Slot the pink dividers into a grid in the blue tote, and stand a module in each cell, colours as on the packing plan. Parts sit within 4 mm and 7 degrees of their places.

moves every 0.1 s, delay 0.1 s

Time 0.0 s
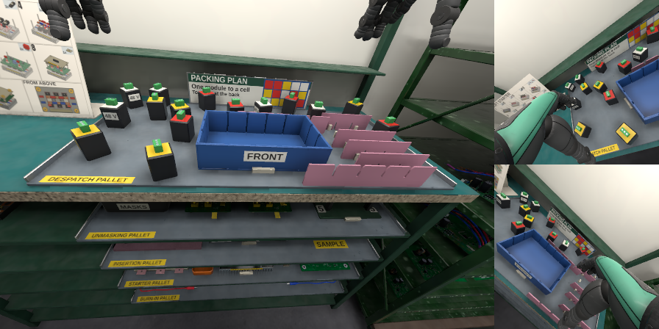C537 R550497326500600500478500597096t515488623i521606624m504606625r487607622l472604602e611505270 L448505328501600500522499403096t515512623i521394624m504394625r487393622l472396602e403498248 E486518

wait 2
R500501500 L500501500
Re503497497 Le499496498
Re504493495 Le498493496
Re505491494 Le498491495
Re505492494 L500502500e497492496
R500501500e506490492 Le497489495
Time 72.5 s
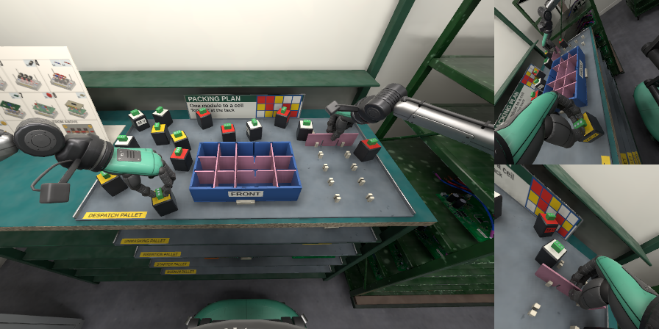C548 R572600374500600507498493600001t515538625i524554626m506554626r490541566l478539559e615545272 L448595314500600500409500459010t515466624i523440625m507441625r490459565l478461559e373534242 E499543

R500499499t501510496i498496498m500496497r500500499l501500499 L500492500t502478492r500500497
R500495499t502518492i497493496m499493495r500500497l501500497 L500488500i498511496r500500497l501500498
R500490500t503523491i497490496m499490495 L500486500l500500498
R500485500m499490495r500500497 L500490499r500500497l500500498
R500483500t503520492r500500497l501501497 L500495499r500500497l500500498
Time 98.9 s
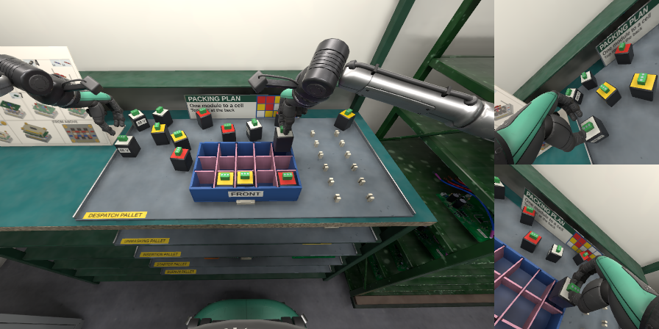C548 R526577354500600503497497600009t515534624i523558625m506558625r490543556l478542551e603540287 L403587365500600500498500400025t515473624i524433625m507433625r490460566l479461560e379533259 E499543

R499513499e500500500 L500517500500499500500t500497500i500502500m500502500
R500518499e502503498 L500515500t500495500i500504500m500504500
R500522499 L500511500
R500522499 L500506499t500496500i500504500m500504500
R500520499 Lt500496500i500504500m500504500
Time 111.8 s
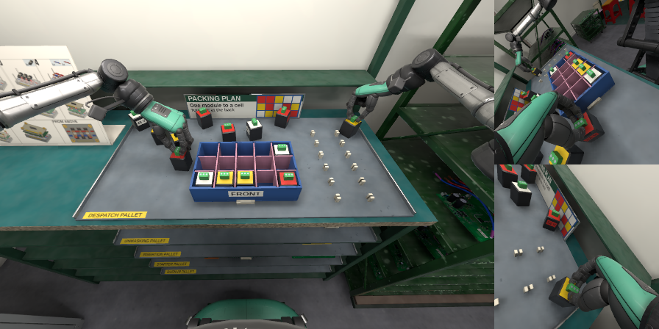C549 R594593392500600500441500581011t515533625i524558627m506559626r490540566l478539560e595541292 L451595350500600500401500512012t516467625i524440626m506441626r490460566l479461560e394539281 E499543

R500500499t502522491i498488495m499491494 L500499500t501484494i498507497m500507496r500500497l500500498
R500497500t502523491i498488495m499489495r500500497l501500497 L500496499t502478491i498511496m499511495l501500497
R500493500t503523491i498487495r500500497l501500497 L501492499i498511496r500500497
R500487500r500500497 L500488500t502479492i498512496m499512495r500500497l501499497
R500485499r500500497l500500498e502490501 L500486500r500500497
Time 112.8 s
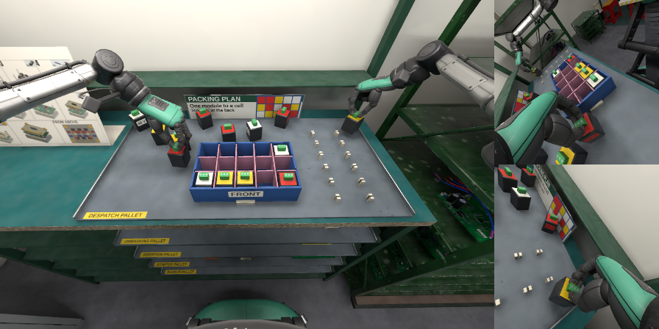C548 R594588391500600500441500581009t515535624i525557626m506559625r490540559l479540554e596539292 L451590350500600500401500512009t515465624i524441625m507441625r490460559l479461554e394537281 E499543

R500487500r499501499l500501498
R499475500 Lr499499499l500499499
R498462499500501500500
R496454496t504522491r500501499l500501499
R488458490500504500500 Lr500499499l500499499
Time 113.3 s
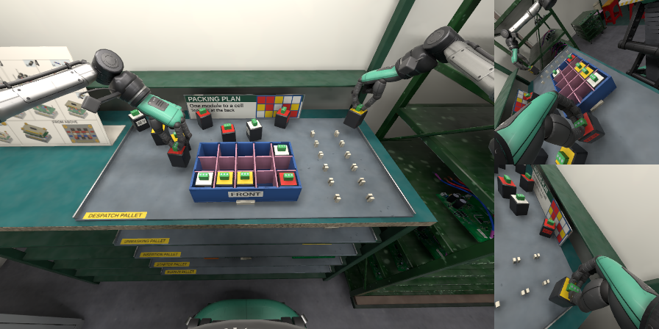C548 R594580391500600500441500581009t515535624i525557626m506559625r490541557l478541551e597535291 L451590350500600500401500512009t515465624i524441625m507441625r490459557l478459552e394537281 E499543

R479469483500507500500
R470481476500509500500
R462490470500510501500e529496472
R456497467500512501500e525495472
R453499466500512501500
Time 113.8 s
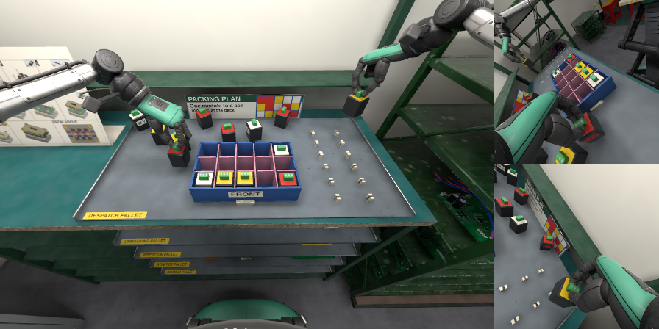C548 R582565382501600500452500588009t515535624i525558626m506558625r490542556l478542551e610531280 L451590350500600500401500512009t515465624i524441625m507441625r490458556l478458551e394537281 E499543

R453499466500512501500
R454498466500512500500
R454498466500513500500
R454499466500513501500
R454499466500512501500
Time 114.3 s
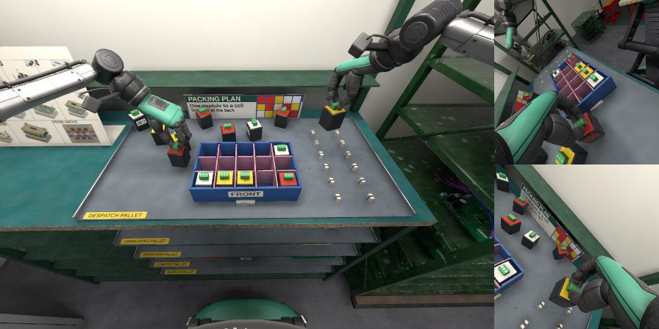C548 R558565364501600501473499596009t515535624i525558626m506558625r490542556l478542551e616530273 L451590350500600500401500512009t515465624i524441625m507441625r490458556l478458551e394537281 E499543

R455499466500512501500e491493511
R455499466499513500500
R455499467499513500500
R461504471500511500500
R470514478500508500500
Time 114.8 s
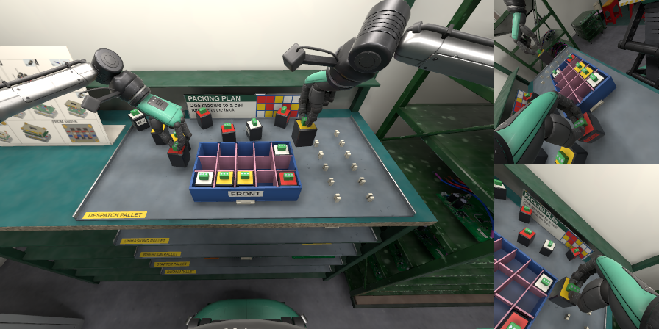C549 R535565346500600501495499600009t515535624i525558626m506558625r490542556l478542551e611527279 L451590350500600500401500512009t515465624i524441625m507441625r490458556l478458551e394537281 E499543

R482522486500505500500
R492522493
R498516498
hold
hold
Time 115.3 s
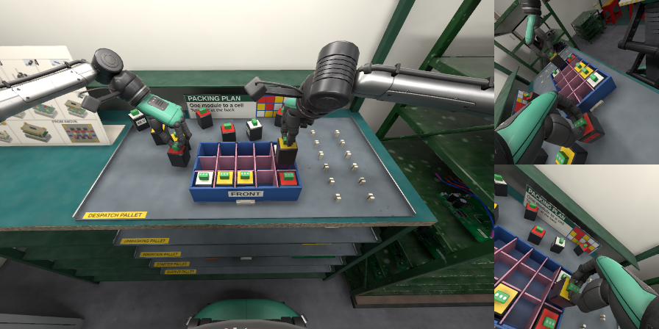C549 R526574340500600502503498600009t515535624i525558626m506558625r490542556l478542551e606530284 L451590350500600500401500512009t515465624i524441625m507441625r490458556l478458551e394537281 E499543

hold
R501499499
hold
hold
hold
R500503499500499500500
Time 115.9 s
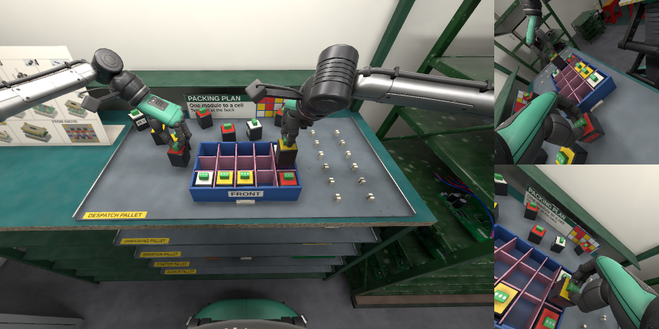C549 R526575340500600502503498600009t515535624i525558626m506558625r490542556l478542551e606530284 L451590350500600500401500512009t515465624i524441625m507441625r490458556l478458551e394537281 E499543

R500508498501499500500e502500498
R501511498501499500500
R500512499
R500518499
R499522499 L500499500
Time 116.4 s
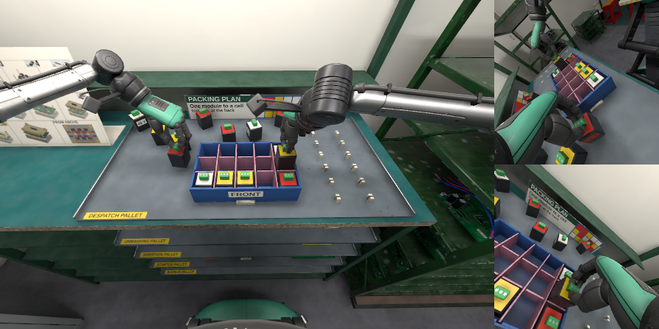C548 R526581339500600502502498600009t515535624i525558626m506558625r490542556l478542551e607532283 L451590350500600500401500512009t515465624i524441625m507441625r490458556l478458551e394537281 E499543

R500523499
R500521499
R500516499
R500510499
R500505500t504522491i496486494r500501500
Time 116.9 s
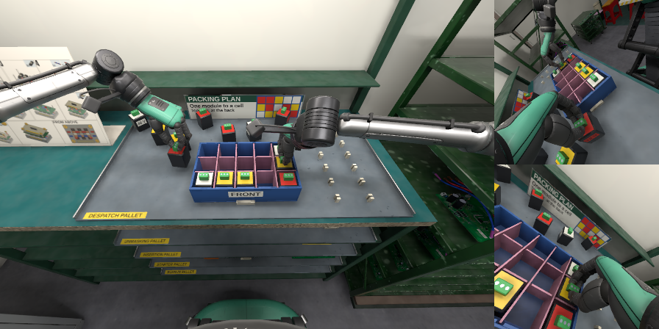C548 R526591339500600502502498600009t515535624i525558626m506558625r490542556l478542551e607537284 L451590350500600500401500512009t515465624i524441625m507441625r490458556l478458551e394537281 E499543

R500501500
hold
hold
hold
Rt503517494i499490496m500493497
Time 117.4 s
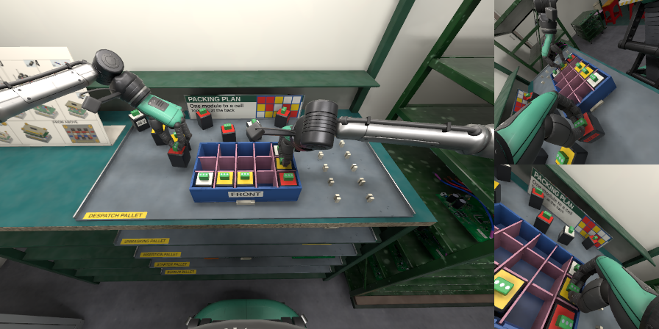C548 R526592339500600503502497600008t516534624i523558626m506558625r490543556l478542551e607537284 L451590350500600500401500512009t515465624i524441625m507441625r490458556l478458551e394537281 E499543

R500498500t501506498i500497499m500498499 L500497499
Rt500499500i500501500m500501500 L500488499
R500497499t500499500i499501500m500501500 L500476499
R500492499t500498500i499502500m500502500 L502464499500498500500e498485499
R500485499t500501500i500499500m500500499e501491500 L505458498500494500500e497482497
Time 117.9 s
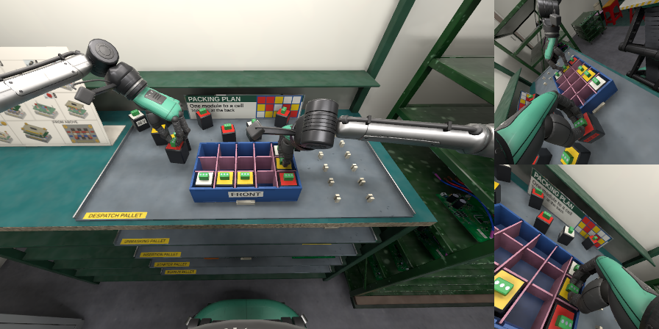C548 R526592339500600502502498600013t516532624i523560626m506560625r490543556l478542551e607537283 L451584350500600500401500511009t515465624i524441625m507441625r490458556l478458551e394536281 E499543

R501476500t500498500i500503500m500503500 L512462496500485500500t503479492i498511496m499512494r500499499e492485491
R501470501500499499500t500492500i500509500m500509500r500499502l501498502 L518471493500475499500e487488485
R501472508500493495500t500486500i500515499m500514500r500498506l500499503 L522484492500469499500e486490483
R501477517500487491500t500482500i501517500m500517500r500499505l501498506 L524491492501467499500
R502487523501482488500t499482500i501518500m500518500r500499503l500499503 L524496492501467499500
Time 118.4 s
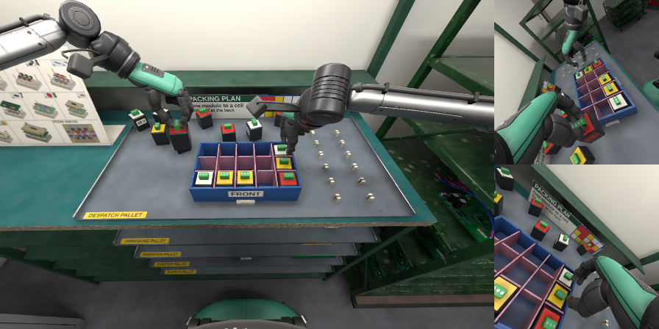C548 R527579342505600503495497600033t516523624i523570625m506570625r490541560l478541553e607532284 L459569348500600500404500473009t516465624i524441625m507442625r490457556l478458551e389529276 E499543

R503496525502480486500t499488500r500500502l501498503 L524499492500467499500
R503499525503480486500r500500502l501499503 L525499493500467499500
R503500525504480487500m500502500r500500502 L525499492500466499500
R504501524505480487500r500500502l500500502 L524499492501466499500
R504501524506480487500r500500502 L524498492501466499500e514486514
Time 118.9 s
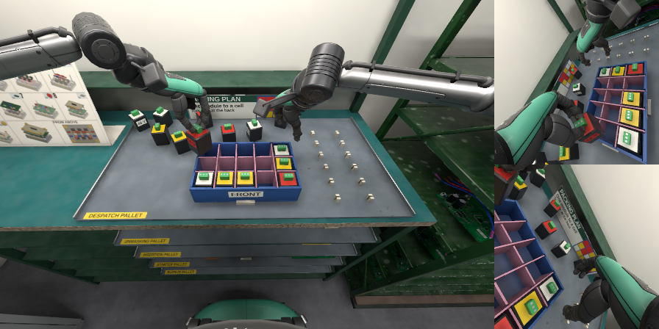C548 R529577355526596513460498592062t515508624i524585626m506585625r490541563l479539558e603529287 L472569344501600501435501424009t516465624i524441625m507442625r490457556l478458551e388524273 E499543

R504501524507479488500l500500501e500496500 L524499492501466499500e520485519
R504500524509479488500r500500502 L524501493501467500500e526486525
R505500524510480489500r500499501 L523508493501469500500
R505502523510480490500 L521514494501472499500
R506503524510479490500 L513518496500481499500
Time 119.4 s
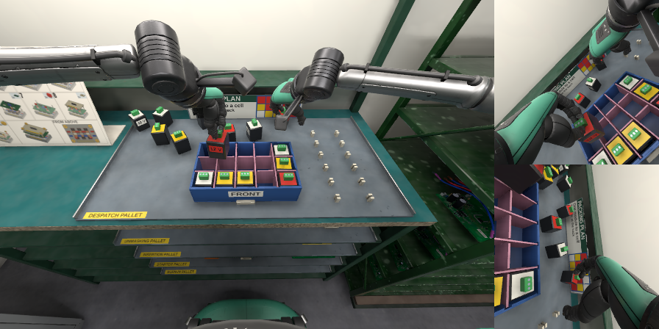C548 R531577369537584538429499571063t515508624i524585626m506585625r490540566l479539559e602528288 L484571340500600502487502401009t516465624i524441625m507442625r490457556l478458551e398518284 E499543

R505504527511480491500 L506517498
R504511532510483493500 L501510499500498500500
R503518536508486495500
R502522535505491497500e486509511
R501523530e483508512 L500500500
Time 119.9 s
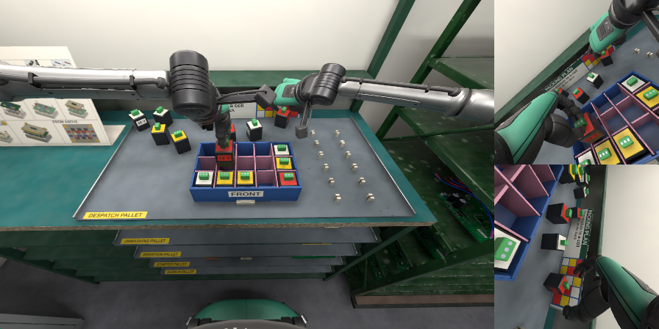C548 R533582386532571562411500546063t515508624i524585626m506585625r490540566l479539559e601531289 L487577339500600502500502400009t516465624i524441625m507442625r490457556l478458551e404520289 E499543

R500520523e484507510
R499514516
R499507508
L500499499
hold
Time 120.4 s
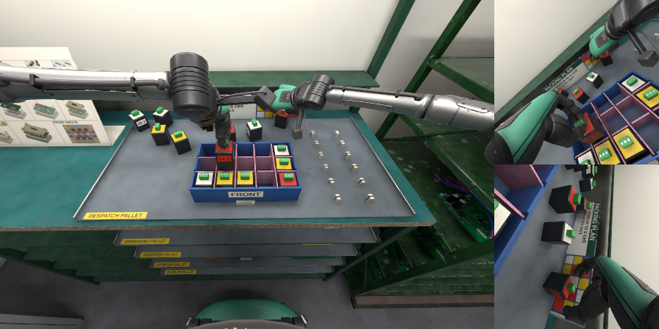C548 R533590396532571563411500545063t515508624i524585626m506585625r490540566l479539559e594534294 L487577339500600502500502400009t516465624i524441625m507442625r490457556l478458551e404520289 E499543

hold
hold
R500505507 L500503500
R500511515 L499508500499501499500
R499515517500501500500 L499511500
R499516515t500503500i500498500m500497500 L499513500
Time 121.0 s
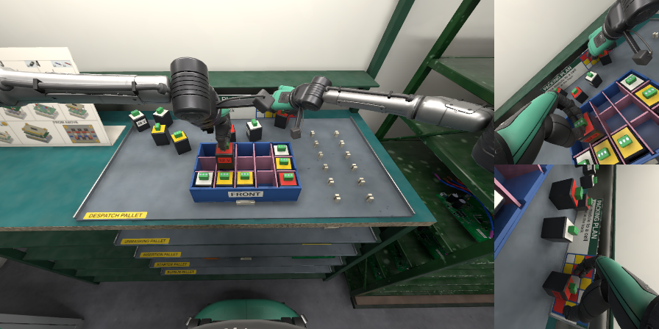C548 R533593400532571563411500545063t515508624i524585626m506585625r490540566l479539559e591536295 L486580339501600502499502400009t516465624i524441625m507442625r490457556l478458551e404521289 E499543

R499516508t500505500i500496500m500495500 L500518500e501506502
R500513502i500496500m500495500 L501522499e503507503
R501508500t500505500i500496500m500495500 L502522499e502508503
R500501500t500504500i500495500m500495500 L501519500e503509503
Rt500504500i500495500m500495500 L500516500e502506502
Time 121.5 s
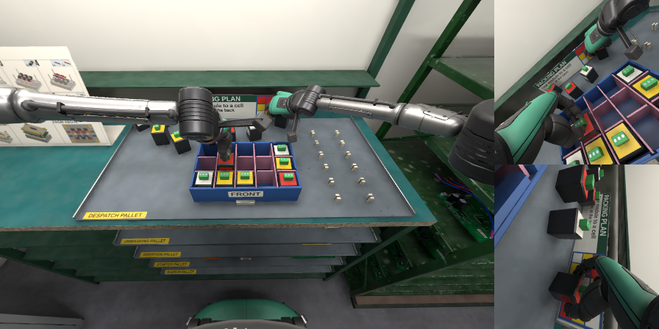C548 R533599403532571563411500546052t515513624i524581626m506579625r490540566l479539559e587539297 L487590339501600501499501400009t516465624i524441625m507442625r490457556l478458551e404524290 E499543

Rt500504500i500495500m500495500 L500510500e501504501
Rt500504500i500494500m500495500 L500504499
Rt500504500i500494500m500501500
Rt500501500i500499500m500499500
Rt501510499i499496499m500496499r500500499l500500499
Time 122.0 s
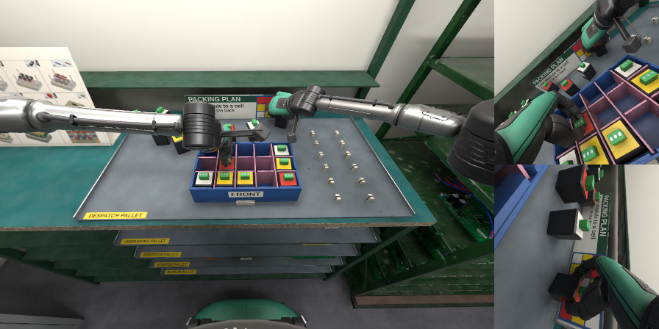C548 R533599403532571563411500546044t514516625i524574626m506576625r490540566l479539559e587540297 L487594339501600501499501400009t516465624i524441625m507442625r490457556l478458551e405527290 E499543

Rt502519496i499492498m500491497r500500497l500500497
Rt502524495i499489498m500489497l501500497
R500497496i499489498r500500497
R500495490t502523495i499487498m499488497r500500497l501501497
R501495482
R501497476r500500497 Li498510497m498512494
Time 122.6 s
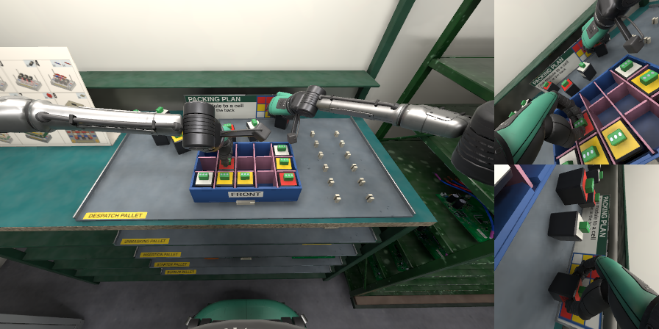C548 R533599401532571563411500545041t515519624i524574625m507574625r490540562l479539556e588539296 L487594339501600501499501400009t516465624i524441625m507442625r490457556l478458551e405527290 E499543

R501499472r500500497l500500498
R500499471
R501499473e517499489
R500499477i499488497r500501498l500501498e514498491 Li498511496m500510495
R500501484
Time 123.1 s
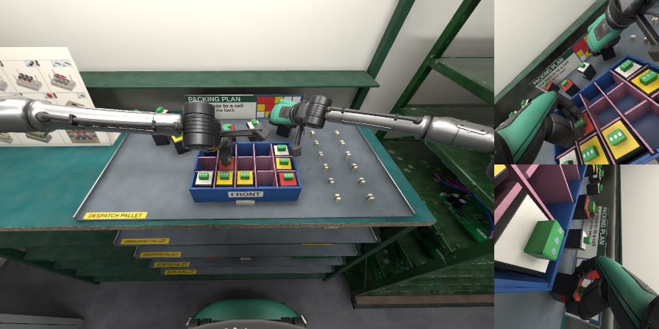C548 R533598387532571563411499545041t515518624i524574626m506574625r490540558l479540553e598540290 L487594339501600501499501400009t516465624i524441626m505442625r490457556l478458551e405527290 E499543

R500504491
R500503497t501524494r499501499l500501499
hold
R500500499
Rr500502499
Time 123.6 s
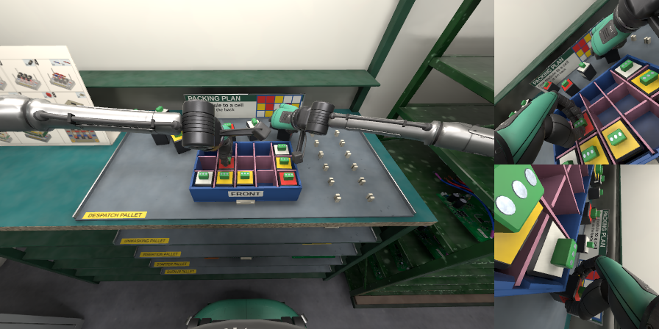C549 R533599383532571563411500546041t515518624i524574625m506574625r490541556l478541551e601540288 L487593339501600501499501400009t516465624i524441626m506442625r490457556l478458551e405526290 E499543

Rt501518496i499491498m500491497r500501500 Lt501484494i499508497m500508496
R501499500t500506499i500497499m500497499 L500499500t500495498i500503499m500503499
Rt500499500i500501500m500501500r500499500 L500498500t500501500i500499500m500499500
Rt500499500i500501500m500501500r500499500 Lt500501500i500498500
R500497500t500499500i500502500m500502500 L500497500t500501500i500497500m500498500
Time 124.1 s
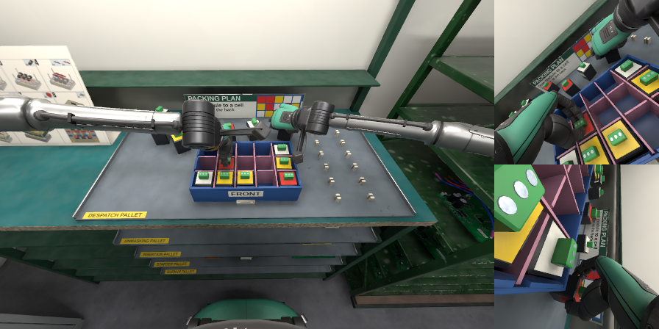C549 R533599383532571563411500546044t515516624i524575625m506575625r490542556l478541551e601540288 L487593339501600501499501400012t516467624i525440626m506441626r490457556l478458551e405526290 E499543

R500491500t500498500i500502500m500502500 L500492500t500501500i500497500m500498500
R500484500t500495500i500506500m500506500r500500502l500499501 L500486499t500505500i499494500m500494500r500501501l500501501
R500480499t500491500i500509500m500509500l500499503 L500477499t500507500i499494500m500494500r500501502
R500478499t500504500i500497500m500496500r500499510l501498509 L497471502500499500500t500505500i499496500r500501505l501502505e497487496
R500474500t500513500i500488500m500488500 L485472511500494500500r500501504l501501503e493486493
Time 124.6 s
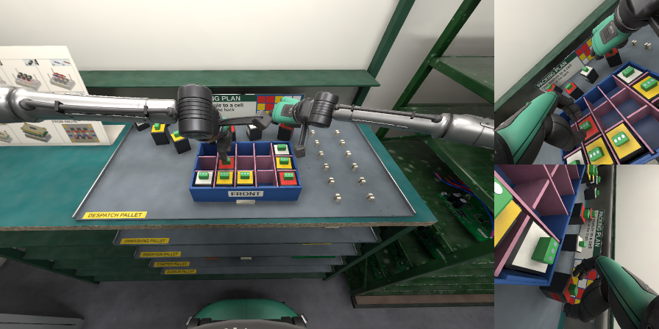C549 R534592383532571563411500546057t515510624i524582625m506582625r490541558l478540552e602538288 L487586339501600502499502400024t516473624i524434626m506435625r490458557l478459552e404524289 E499543

R500473500498500501500t500514500i500488500m500488500 L471479521499489500500r500501507l501501506e492491492
R500478501494500503500t500511500i500495500m500495500r500500502 L462489528499485500500l500501504e490498492
R500483503490500505500t500504500i500495500m500496500 L458495532499484500500r500501505l500501504e491500493
R501489503488500506500t500503500 L456500533499483501500r500500502l500500502e493502495
R502493503487500507500t500502499i499497499m500497499r500500499l500500499 L457500532499483501500e497502498
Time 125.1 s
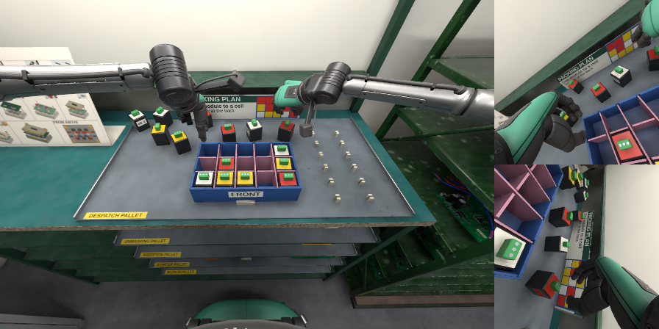C548 R534582383528578556411500545029t515525625i524569626m506569625r490540566l479539560e602531288 L470579352501600500521500402026t515474624i523433626m506434625r490460565l478461559e400521286 E499543

R502494503488500507500t500501500i500499500m500499500r499500500l500499500 L458499532500483500500m501500500r500500501e499500499
R502497502488500506500m500499500r499500500l500499500 L459500531500484500500
R501497502488500506500r500500501l500500501 L464504526500486501500
R501499502487500507500 L471509521500489501500
R501499503487500507500l500501500 L483513513500493500500
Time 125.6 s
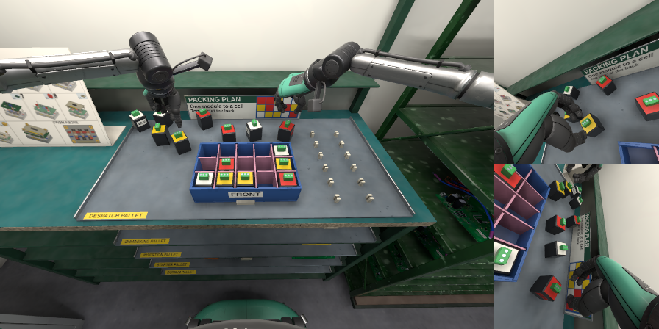C548 R534581384519591537411500545026t515526625i524567626m506567625r490540566l479539560e599529290 L449581367500600499548499412026t515474624i523433626m507434625r490460566l478461559e399522286 E499543

R501499503487500507500 L493515506
R502499502488500506500r500500499 L498510501
R502499502488500506500
R502500502488500506500
R501501502488500506500
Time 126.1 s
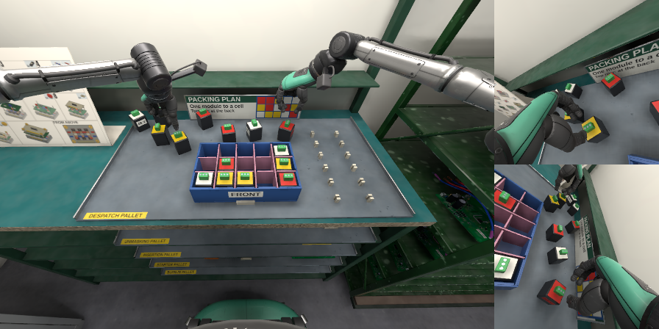C548 R535580385507599515411500545025t515526625i524567626m506567625r490540566l478539560e593532294 L445585370500600499551499414026t515474624i523433626m507434625r490460566l478461559e400525286 E499543

R501506502489500506500
R501508502492500505500
R501507501
R500502500499500500500
hold
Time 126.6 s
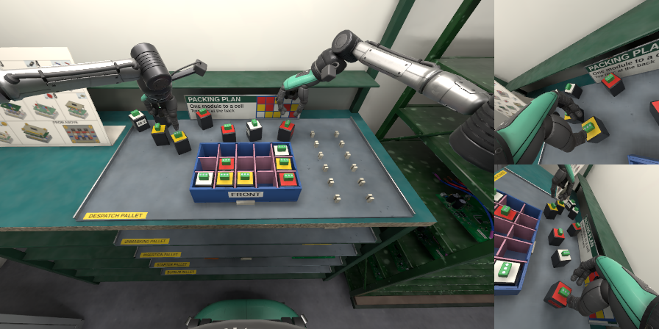C548 R535584385499600501411499545025t515526625i524567626m506567625r490540566l478539560e586535298 L445585370500600499551499414026t515474624i523433626m507434625r490460566l478461559e400525286 E499543

hold
hold
R501507500500501500500 L501507500501499500500
R501515500 L501515500
R501519500 L501519499
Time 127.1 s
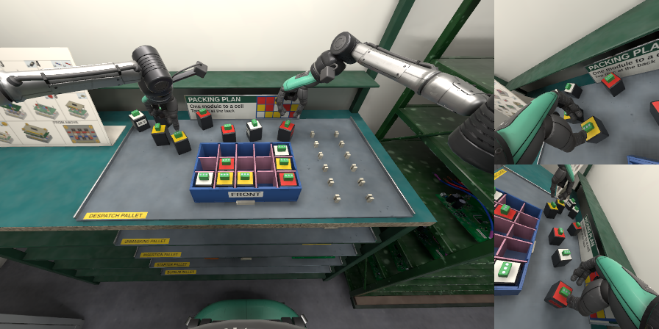C548 R535585385500600501411499546025t515526625i524567626m506567625r490540566l478539560e586536298 L446587370500600500552500415026t515474624i523433626m507434625r490460566l478461559e400525286 E499543

R500518500499500500500t500503500i500497500m500497500e498505501 L501518500t500497500i500504500m500503500
R500515500t500506500i500494500m500495500 L501515500t500495500i500506500m500505500e503503503
R500512500m500495500 L500512500500500501500i500506500m500506500
Rt500505500i500494500m500495500 L500504500t499495500i500507500m500506500
R500502499t500505500i500494500m500495500 Lt499496500i500506500m500506500
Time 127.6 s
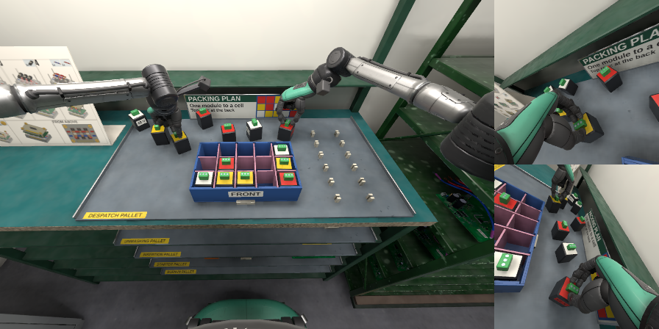C548 R535593385500600499411500546015t515532625i524562626m506562625r490540566l478539560e585538298 L446595370500600500552500415016t516469624i523438626m507439626r490460566l478461559e401528287 E499543

Rt500505500i500494500m500495500 Lt500496500i500507500m499500500
Rt500502499i499498499m500499499 Lt500499499i500503499m500501499
Rt501510497i498495498m500496498r500500499l500500499 Lt501490497i499505498m499505498r500500498l500500499
Rt502519493i498492497m499492496r500500497l501500497 Lt502482494i498509496m499510496r500500497l501500497
R500496499t503523491i498489496m499490495 L499496499t503477491i498511495m499512494
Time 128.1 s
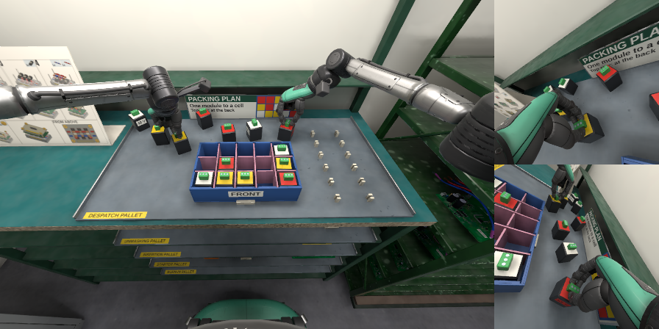C548 R535593385500600500411500546010t515534625i524559626m506559625r490540565l478539559e585539298 L446595370499600500552500415011t515467624i524443626m506442625r490460565l478461559e401528287 E499543

R500492500m499490495r500500497 L500492499m500511495r500500497
R500487500t503523491i498488495m500489495r500500497l501500498 L500487500t502477492i498512496m500511495r500500497l501500498
R500485500l500500498 L500486500t502478492i497512496l500500498
R500489499r500500497l500500498 L500489499r500500497l500500498
R500495499r500500497l500500498 Li497512495r500500497l500500498
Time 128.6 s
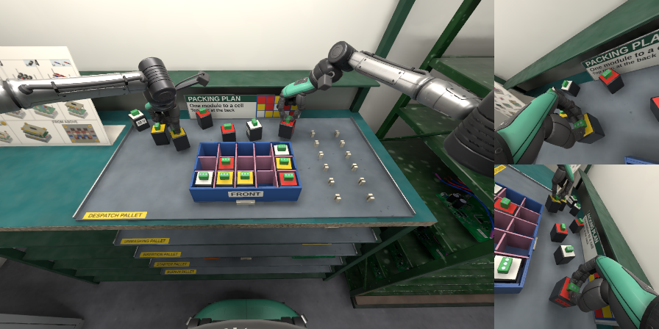C548 R535589385500600500411500546009t515535624i524558625m507559625r490540561l479539555e585537298 L446591370499600500552500415009t515466624i524443626m507442625r491460561l479460555e401527287 E499543

hold
R500499500i497489496r500501497l500501498 Lr500499497l500499498
R500497500
R500487499
R500475499r500501499l500501498 Lr499499499l500499499
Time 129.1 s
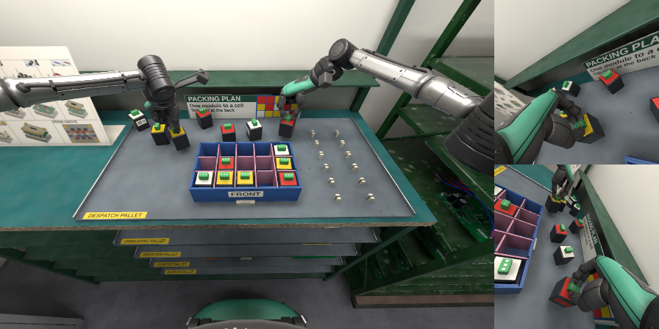C549 R535588385500600499411500546009t515535624i524558625m507559625r490541557l479540553e585536298 L446590370499600500552500415009t515466624i524443626m507442625r491459557l479460552e400526287 E499543

R499461498501501500500
R497453495500504500500
R492457483500512500500r499502499e523475487 Lr500499499l500499499
R487469471500520500500e533473480
R482483460500527500500e535475475
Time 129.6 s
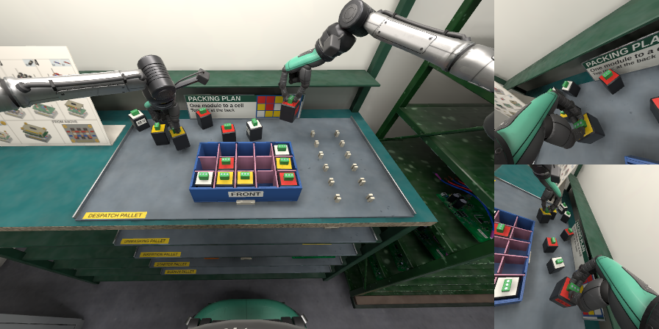C549 R533568380500600500417500556009t515535624i524558626m507559625r490542556l478541551e590528295 L446590370500600500552500415009t515466624i524443626m507442625r490458556l478458551e401526287 E499543

R478491454500532501500
R475498450500534501500
R474500450500534501500
R474499451500534501500
R474499452500534501500e486480504
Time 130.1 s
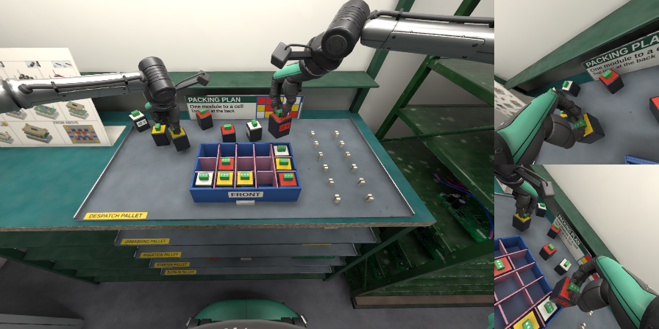C548 R521566357499600501461499592009t515535624i524558626m507559625r490543556l478541551e603517285 L446591370499600500552500415009t515466624i524443626m507442625r490458556l478458551e401527287 E499543

R478505458501530500500
R483515467500524500500
R489520480500515500500
R495521491499507500500
R499514497
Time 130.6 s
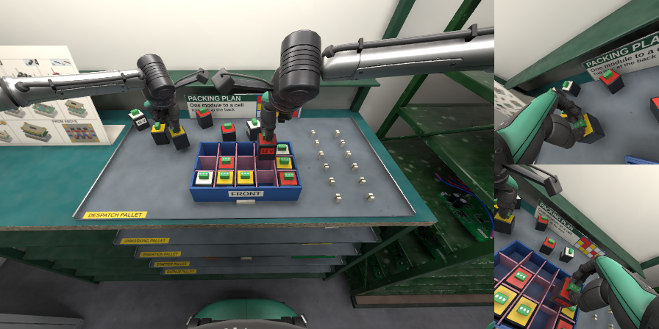C549 R513572340499600503501497600009t515535624i524558626m507559625r490543556l478541551e596511289 L446590370500600500552500415009t515466624i524443626m507442625r490458556l478458551e401526287 E499543

hold
R500500499
hold
hold
hold
R500503499
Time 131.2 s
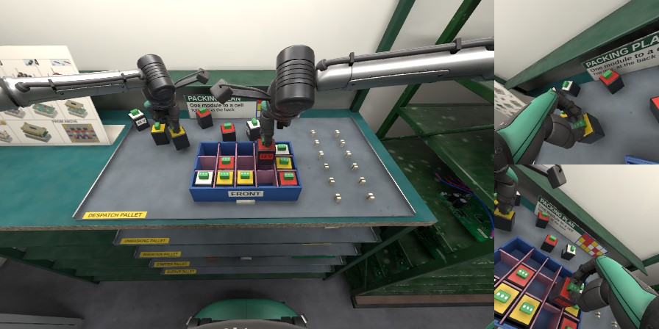C549 R513575339499600502502498600009t515535624i524558626m507559625r490543556l478541551e595512290 L446590370499600500552500415009t515466624i524443626m507442625r490458556l478458551e400526287 E499543

R500507498501499500500
R500511498
R500512499
R500518500e498505503
R501523500e497506504
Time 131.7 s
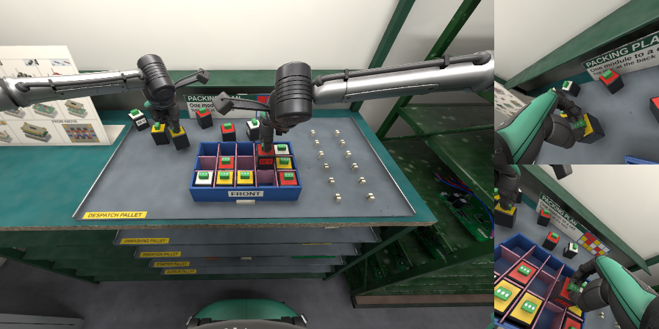C549 R512580339499600503501497600009t515535624i524558626m507559625r490543556l478541551e595514290 L446590370499600500552500415009t515466624i524443626m507442625r490458556l478458551e400526287 E499543

R501524500
R501522500
R501516500
R501511499
R500505499
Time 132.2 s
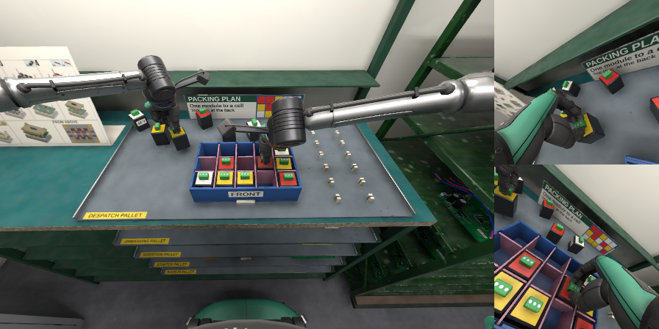C548 R513591339499600503501497600009t515535624i524558626m507559625r490543556l478541551e593519292 L446590370499600500552500415009t515466624i524443626m507442625r490458556l478458551e400526287 E499543

hold
Rt504522492m498488495
hold
hold
hold
